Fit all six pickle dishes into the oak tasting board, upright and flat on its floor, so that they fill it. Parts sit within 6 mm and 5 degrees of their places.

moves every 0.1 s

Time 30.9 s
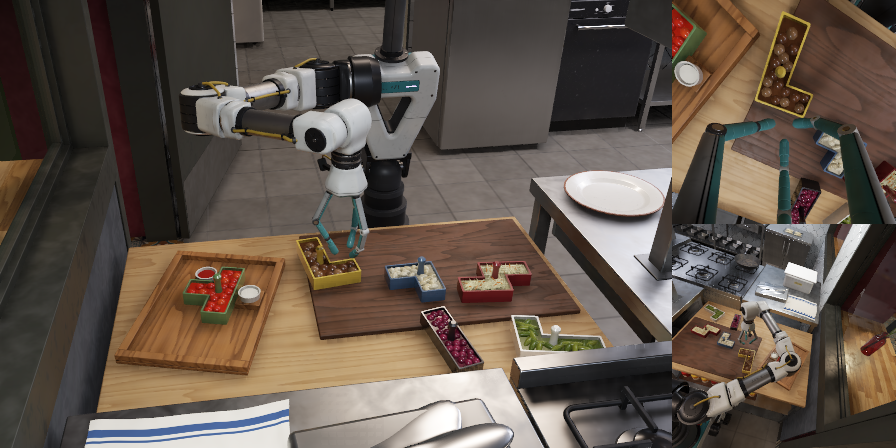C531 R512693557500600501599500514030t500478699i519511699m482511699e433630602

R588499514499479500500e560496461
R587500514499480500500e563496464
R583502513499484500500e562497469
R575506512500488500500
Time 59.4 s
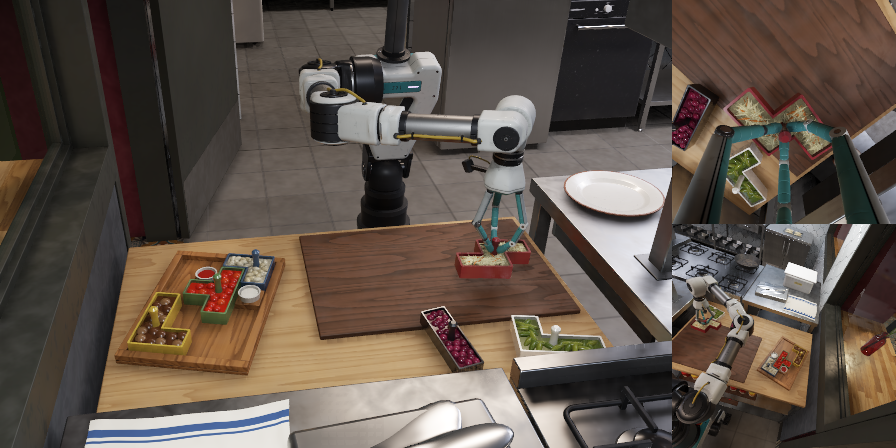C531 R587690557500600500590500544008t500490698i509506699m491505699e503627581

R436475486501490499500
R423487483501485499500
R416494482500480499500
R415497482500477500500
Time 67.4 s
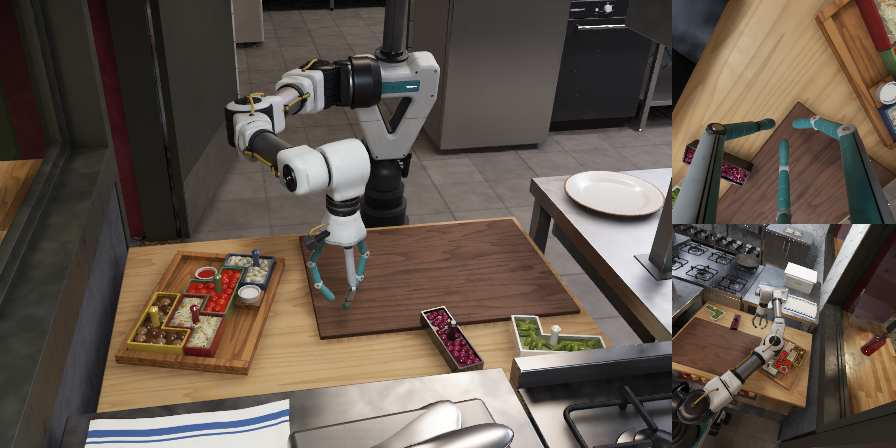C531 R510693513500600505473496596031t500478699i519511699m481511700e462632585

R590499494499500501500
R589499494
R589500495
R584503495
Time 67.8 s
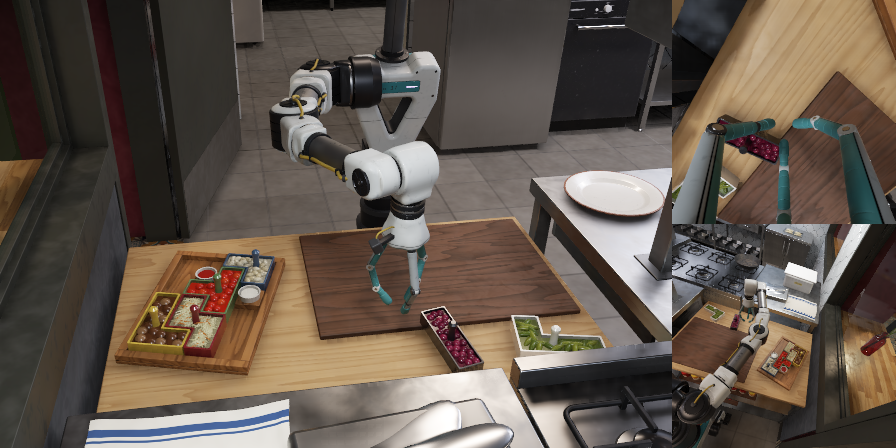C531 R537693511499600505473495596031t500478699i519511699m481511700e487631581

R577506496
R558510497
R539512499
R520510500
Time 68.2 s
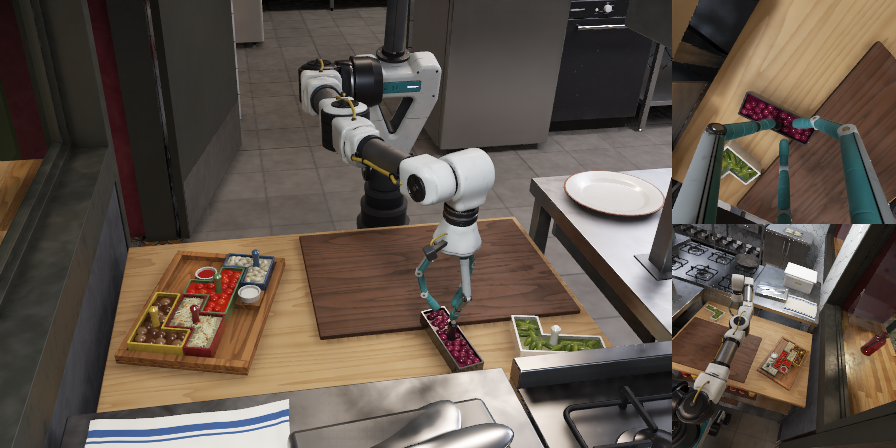C531 R558696509499600504473495596031t500478699i519511699m481511700e511632582

R509506501
hold
hold
hold
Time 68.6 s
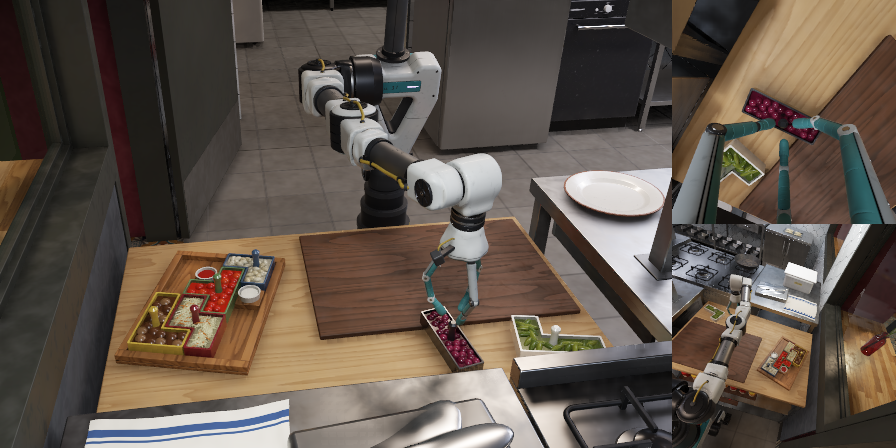C531 R560698509499600504473496596031t500478699i519511699m481511700e513633582

hold
hold
R500504502501500500500
R500510502
R500520502
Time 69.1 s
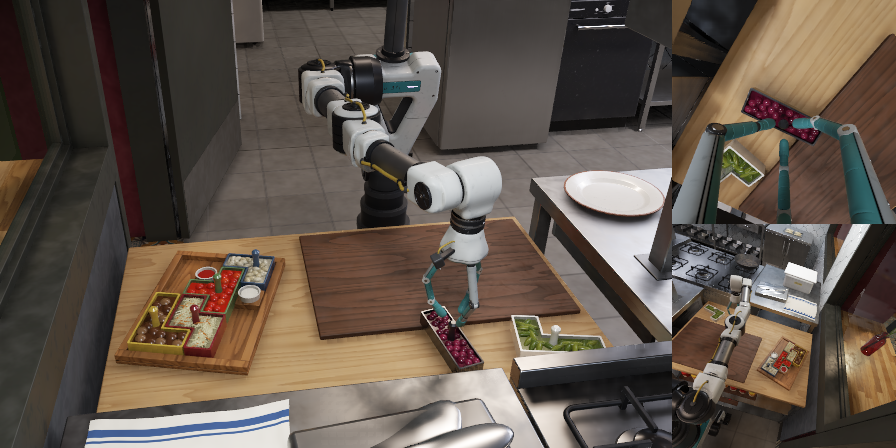C531 R560700509499600505473495596031t500478699i519511699m481511700e515634582

R499526503501500500500
R499526503
R499522504
R500513503
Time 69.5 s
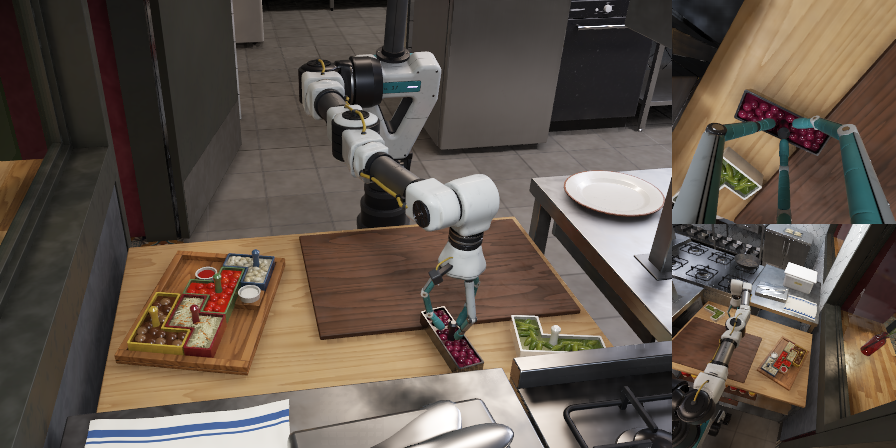C531 R560708509499600506473494596031t500478699i519511699m481511700e514638582

hold
hold
hold
hold
Rt500503500i498499500m503498500
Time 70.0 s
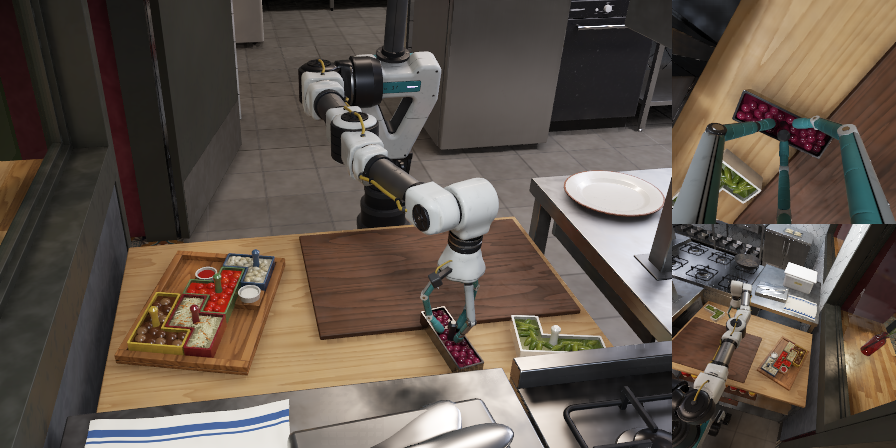C531 R560709509499600506473494596030t500478699i519511699m481511700e514639582

Rt500505500i496498500m505497500
Rt500505500i496498500m505497500
Rt500505500i496498500m505497500
Rt500505500i496497500m505497500
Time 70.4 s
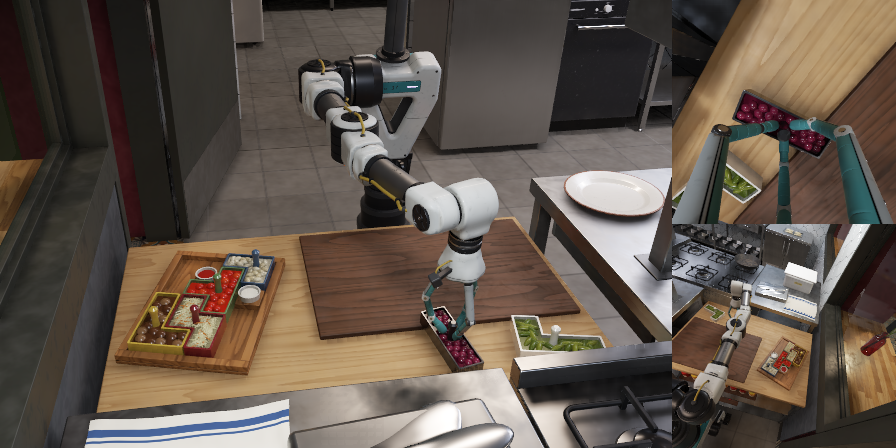C531 R560709509499600506473494596019t500484699i514509699m487507700e514639582

Rt500505500i496497500m505497500
Rt500505500i496498500m505497500
Rt500500499i496498500m501499499
Rt500505498i494496498m508496497
Rt500514495i484491493m518490492
Rt500517494i481489491m521488490
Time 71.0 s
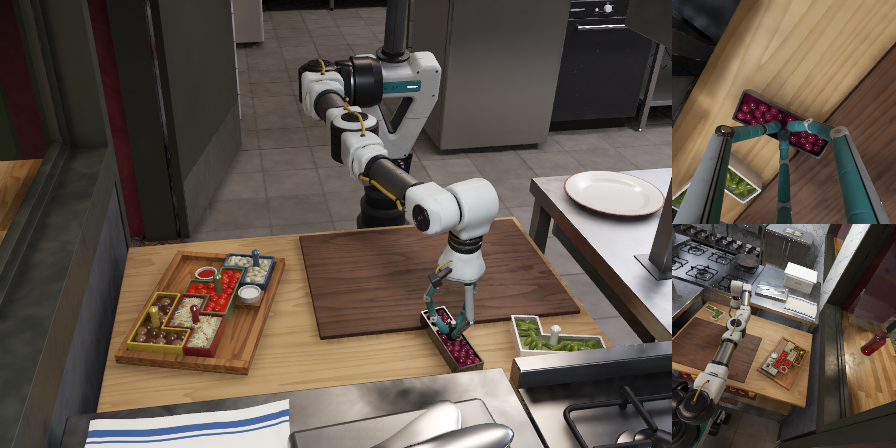C531 R560709509499600506473494596008t500489699i510506699m492505699e514639582

Rt500515494
R500497503m519488491
R500494503
R500489503i482488491
R500482503
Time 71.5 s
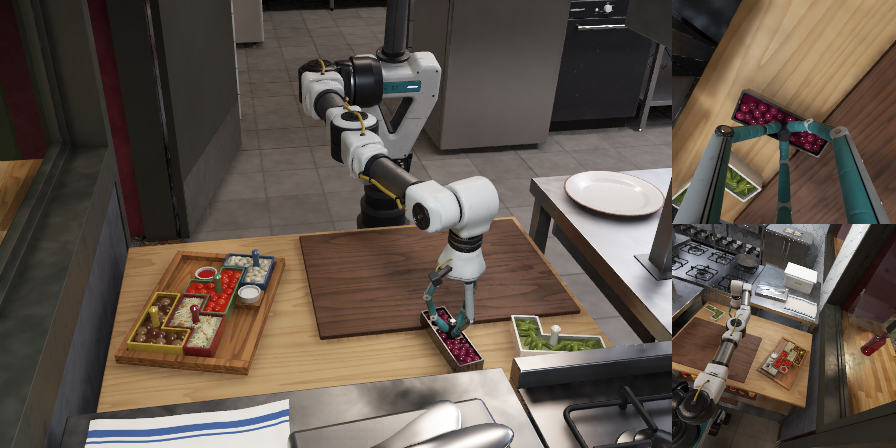C531 R560708509499600506473494596008t500489699i510506699m492505699e514639582

R500477503
R500476503
R500479503t500516494i479487490m521487490
R500486503t500519493i476485488m524485488
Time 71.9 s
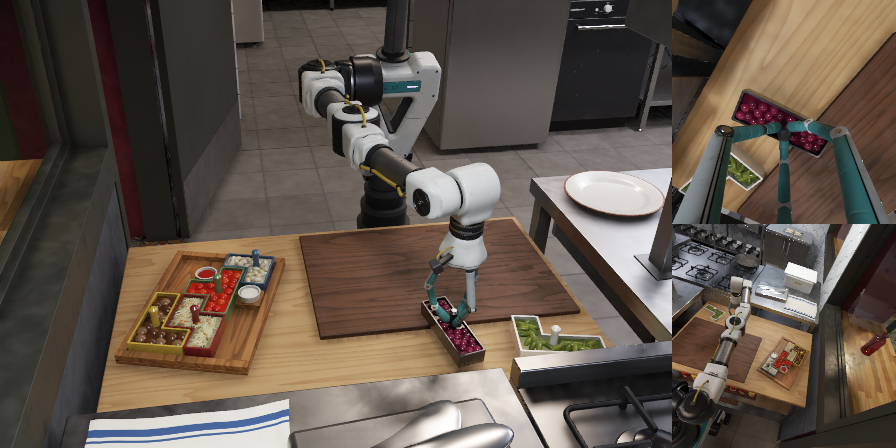C531 R560701509499600506473494596008t500489699i510506699m492505699e515635582

R500492503t500521492i474484486m527484486
hold
Ri474483486
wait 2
R500491504
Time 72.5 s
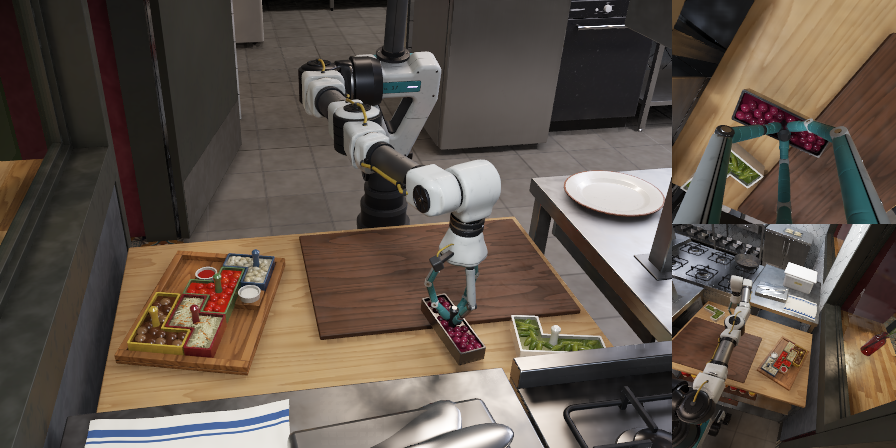C531 R560700509499600506473494596008t500489699i510506699m492505699e515635582

R498481505
R491467507
R479457508500501500500
R457461509500504500500
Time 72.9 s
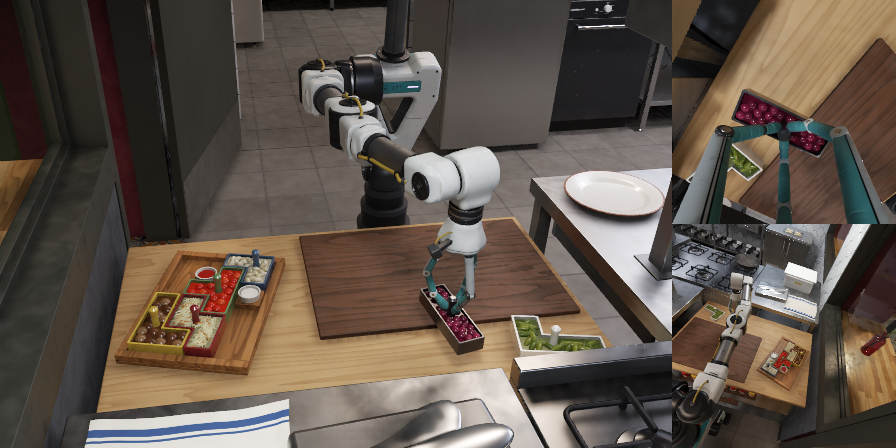C531 R558693509499600506473494596008t500489699i510506699m492505699e512631582

R438471510499506500500
R422484510499509500500
R415492510499511500500
R414495510499513500500
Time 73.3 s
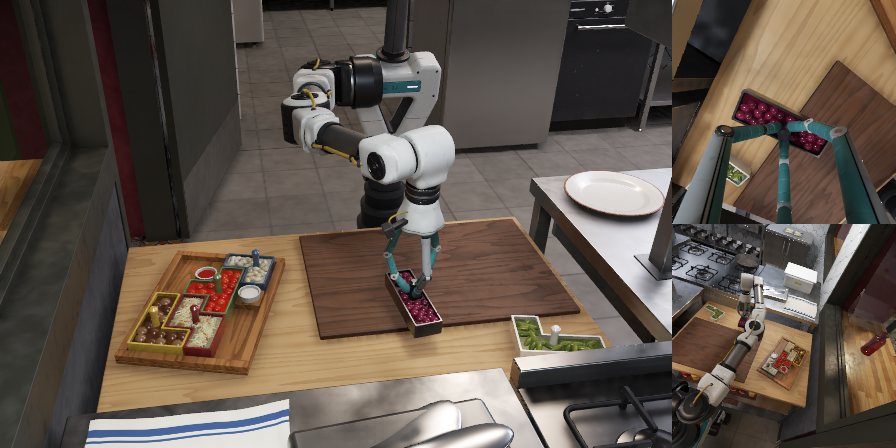C531 R537686512500600504481496598008t500489699i510506699m493505699e485628581

R414497509500513500500
R415497509500513500500
R414498509500513500500
R414498509499513501500
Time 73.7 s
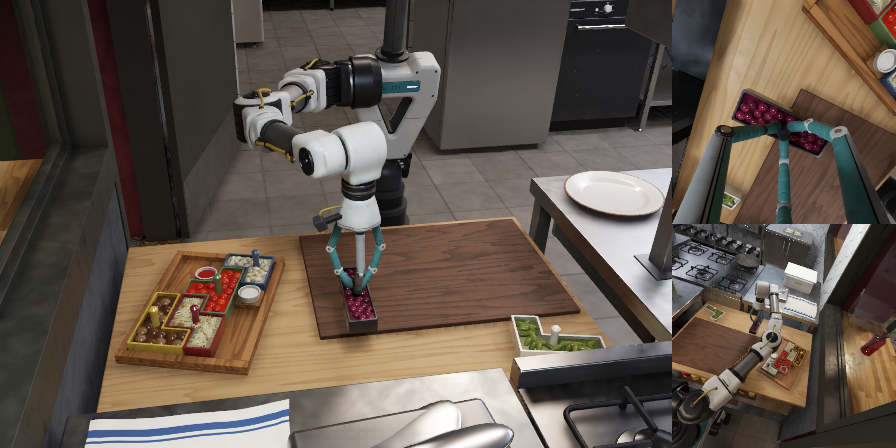C531 R510686514501600503495497600008t500489699i510506699m493505699e462629586

R414498509499513501500
R414498509499513501500
R414499509499513500500
R414502509500512501500
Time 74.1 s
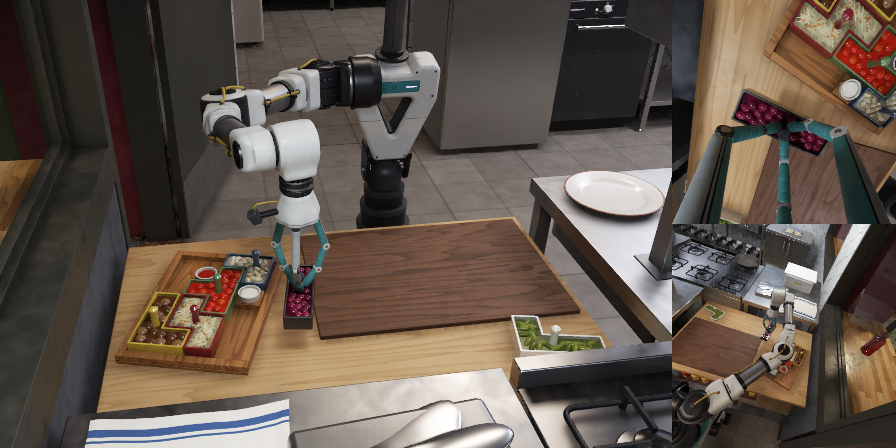C531 R483686516501600502509498600008t500489699i510506699m493505699e444630594

R417506508500511501500
R427518507t500520492i474482486m525484487
R441529506
R462532505
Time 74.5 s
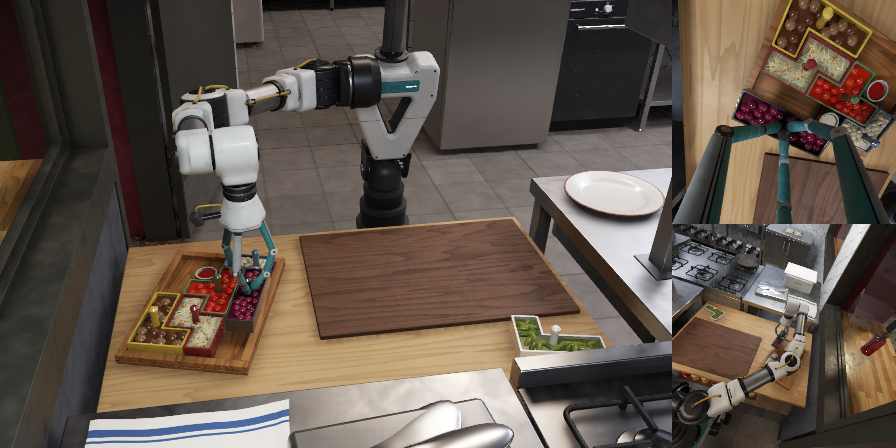C531 R459691518501600502518498598008t500489699i510506699m493504699e433633602

R480528503
R493517503
R499508502
R501502502499501500500
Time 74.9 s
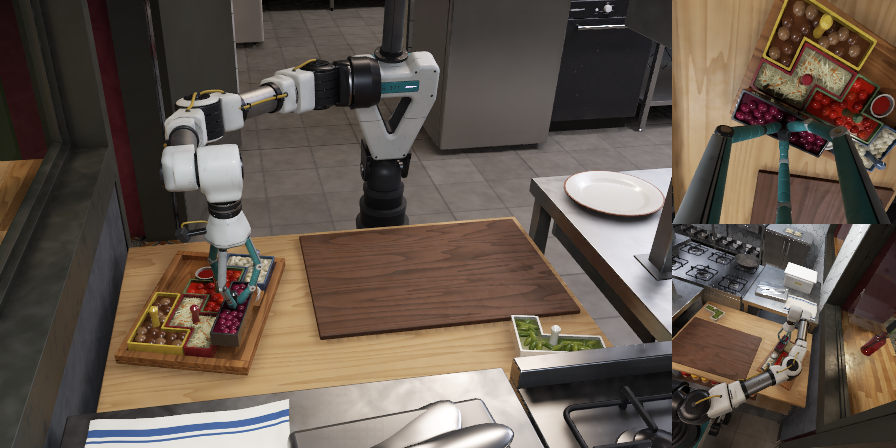C531 R454699519500600502518498598008t500489699i510506699m493504699e430636604

hold
hold
R501498501
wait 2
Ri474481486
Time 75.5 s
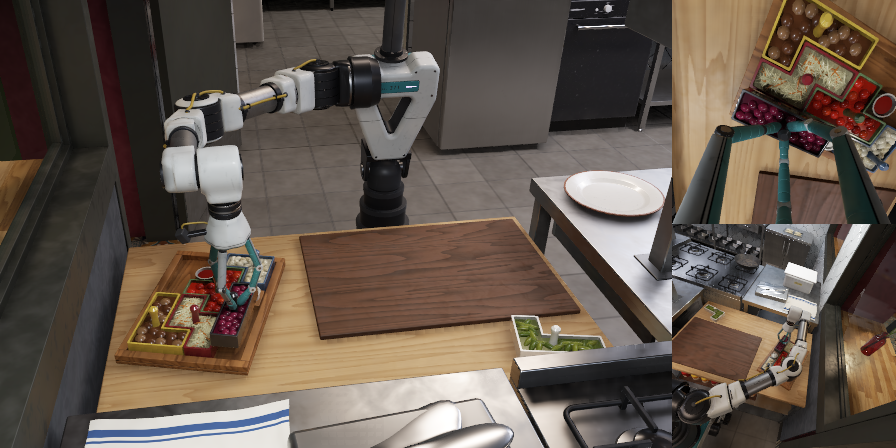C531 R454699519500600501519499598008t500489699i510506699m493504699e430637604

hold
R501500501500499499500
R501503500
R501507500
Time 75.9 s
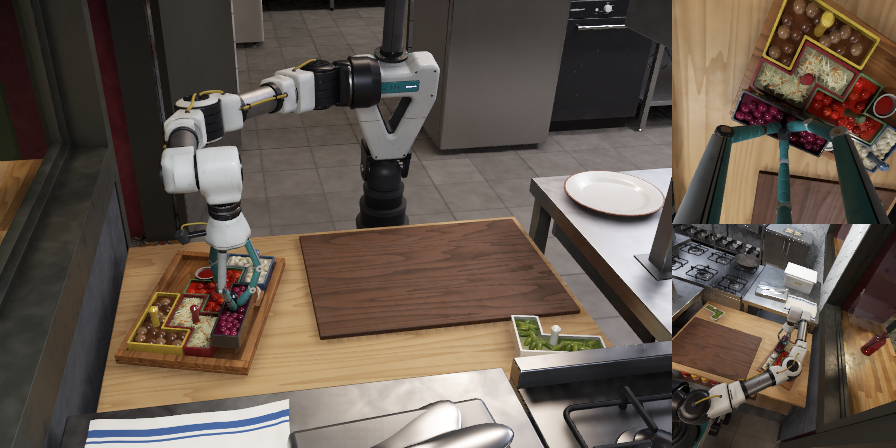C531 R454700518501600501518498598008t500489699i510505699m493504699e430637604

R501510500
R502513501
R501516501e501505499
R501517502
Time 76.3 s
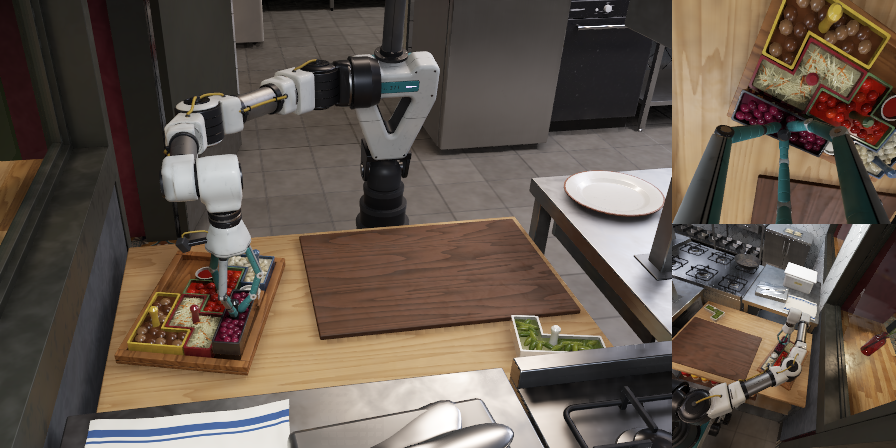C531 R454704518501600502518498598008t500489699i510505699m493504699e430638604

R501516501
R501512502
R501508501
hold
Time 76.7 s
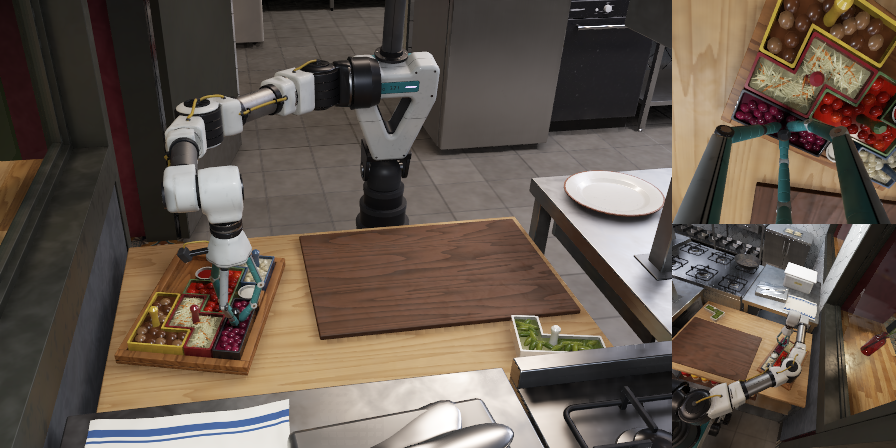C531 R454709518501600502518498598008t500489699i510505699m493504699e430640604

hold
hold
R501502502t500510497i486490494m513492495
Rt500499500i500500501m500500501
Ri501500500m499500500
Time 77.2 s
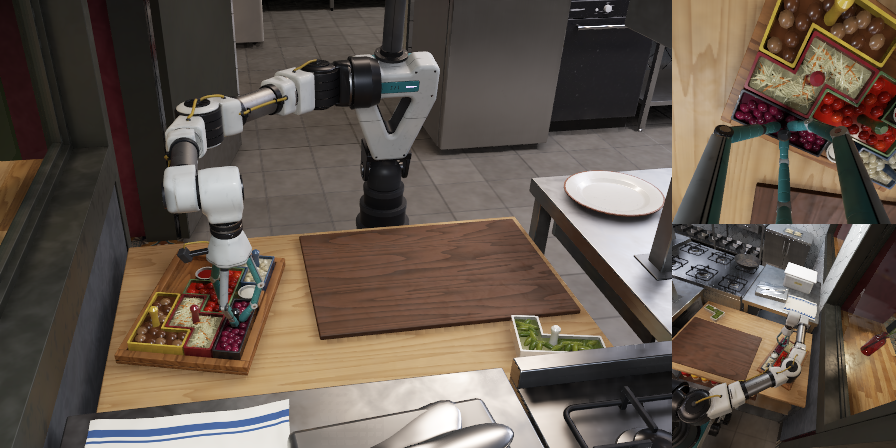C531 R454709518501600501518499598010t500487699i511506700m492505700e430640604

R501501501t500499500i501501500m499501500
R500499501t500499499i501501499m498501499
R500495501t500498500i502501500m498501500
R500489502t500491500i507504500m491505500
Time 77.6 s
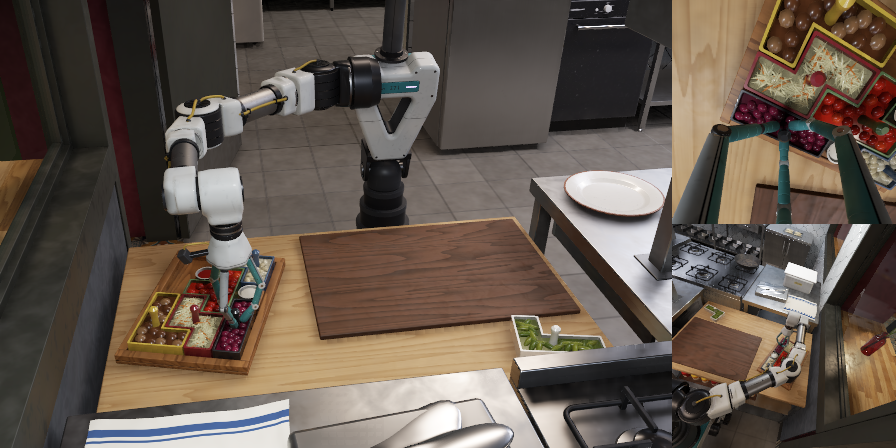C531 R454709518501600501518498598016t500485699i513508699m489506699e430640604

R502483502t500492501
R506470501t500496501i504502500
R515459499
R534459495
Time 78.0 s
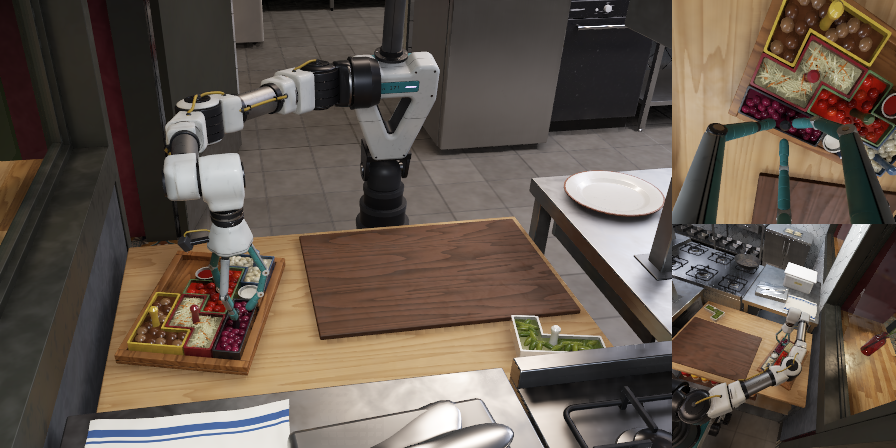C531 R456701518501600501518498598030t500479700i519511699m482511700e430637603

R555468492
R571481489
R579490488
R581495488
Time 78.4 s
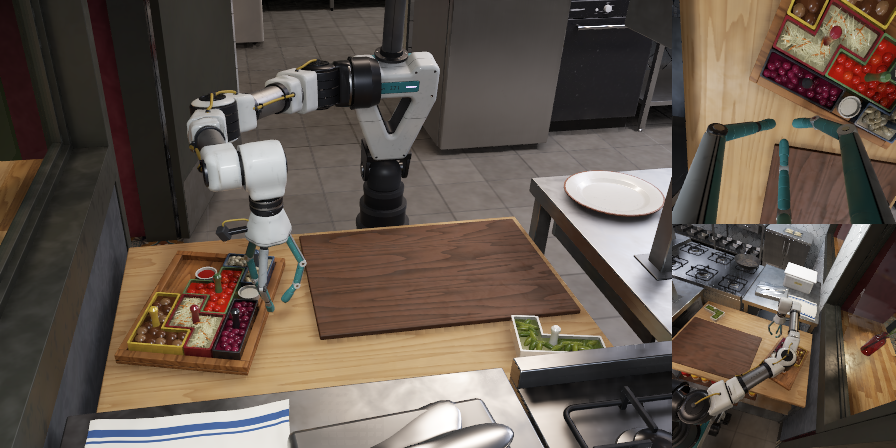C531 R476695514501600502518498598030t500479700i519511699m482511700e440634596

R581497488
R576498489
R569499490
R554499493
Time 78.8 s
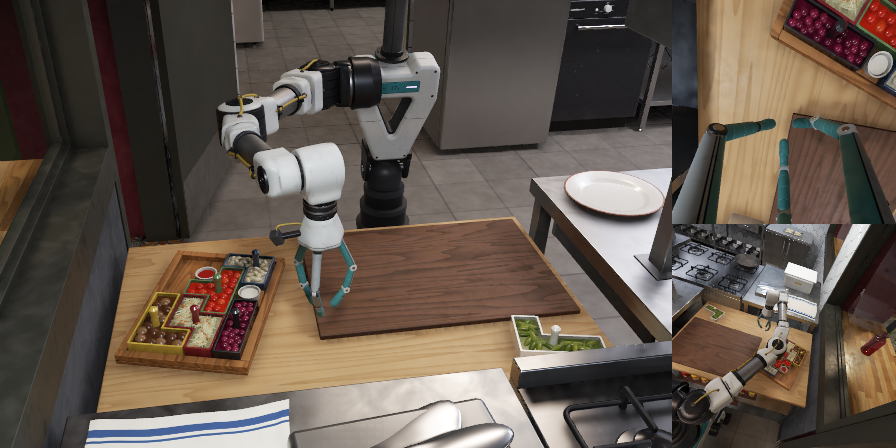C531 R499694510501600502518498598030t500479700i519511699m482511700e455633588

R539499495
R523499498
hold
hold
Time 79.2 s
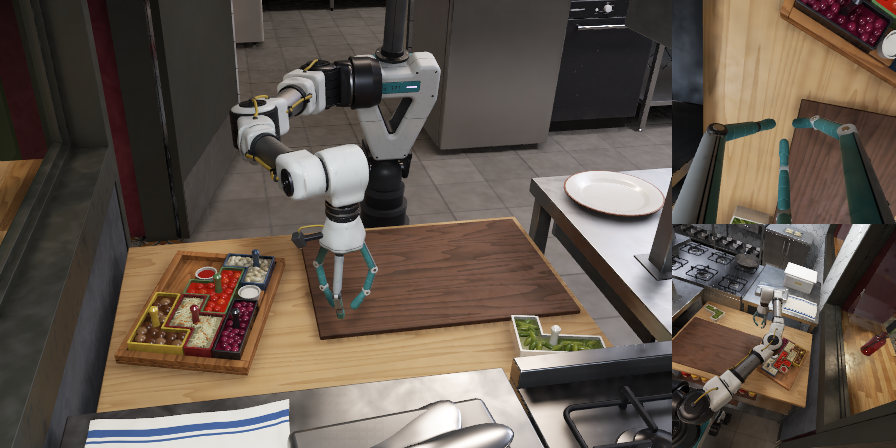C531 R507695509501600502518498598030t500479700i519511699m482511700e462633585

R502498501
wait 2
B500501500
B500508500
B500521500
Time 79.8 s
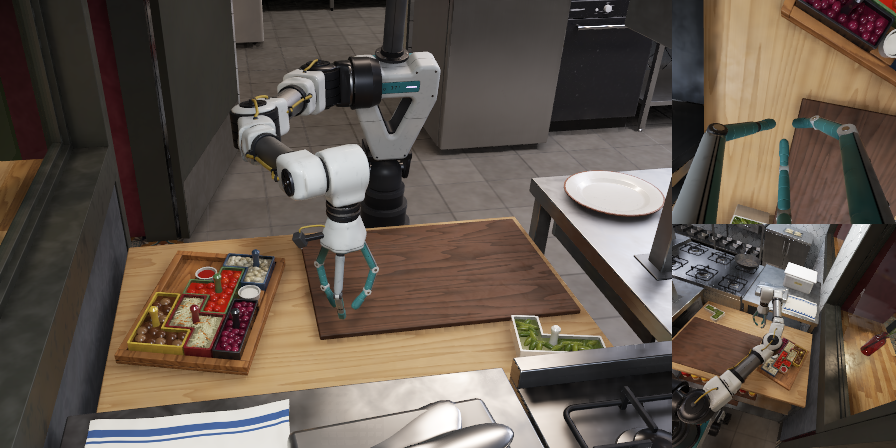C531 R507695509502600501518498598030t500479700i519511699m482511700e463633585

B500536500
B500548499
B500557499
B500562500
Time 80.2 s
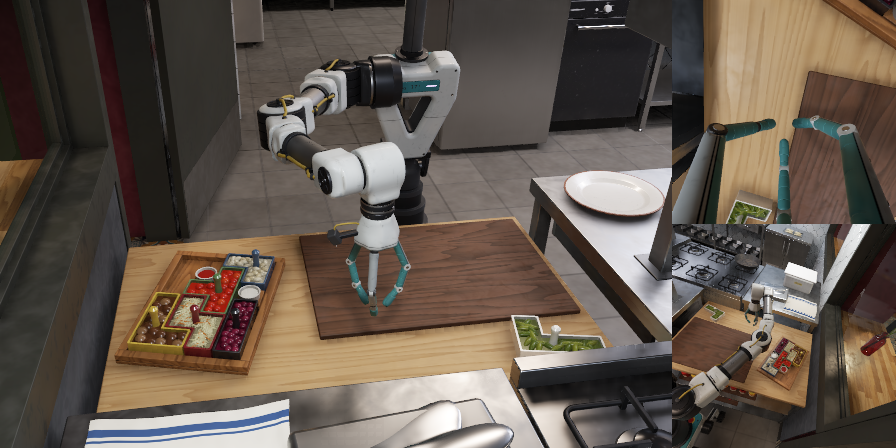C531 R526694511501600501518498598030t500479700i519511699m482511700e482633588

B500563500
B500559500
B500552500
B500541500
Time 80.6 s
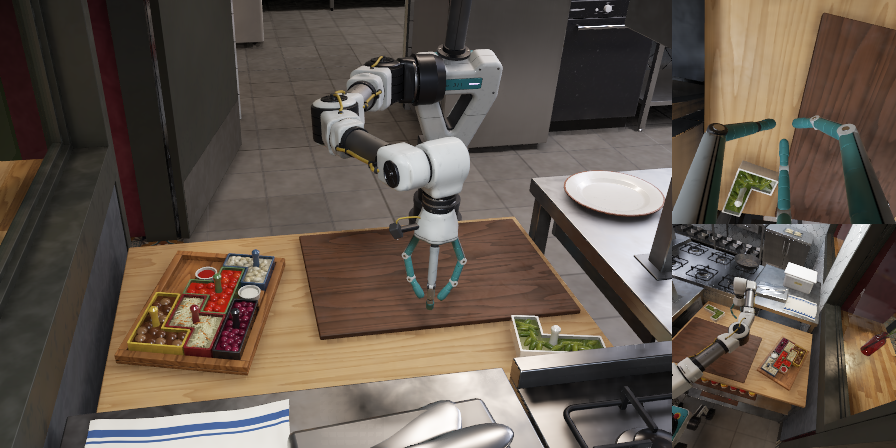C531 R551694515501600501518499598030t500479700i519511699m482511700e506633592

B500528500
B500513500
hold
hold
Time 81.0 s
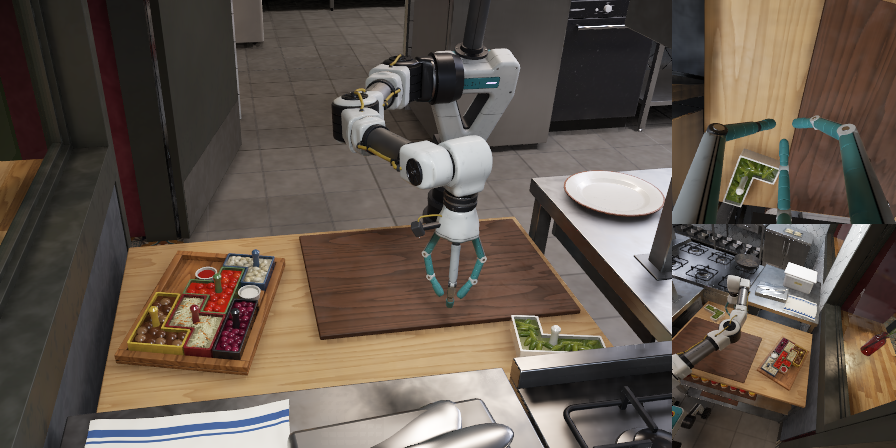C531 R558694516501600501518499598030t500479700i519511699m482511700e512633593

hold
hold
hold
R511498501 B500500500
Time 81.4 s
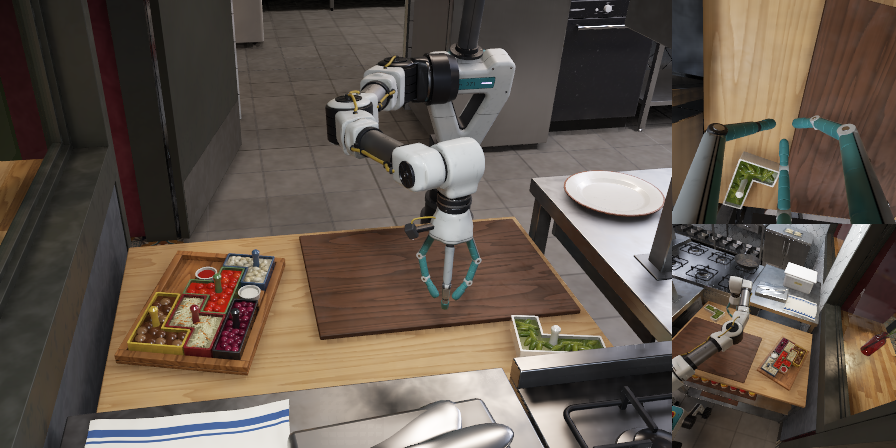C531 R557695516502600501518498598030t500479700i519511699m482511700e513633593

R520498499
R536498496499500500500
R551498494497500500500
R568498492496500500500
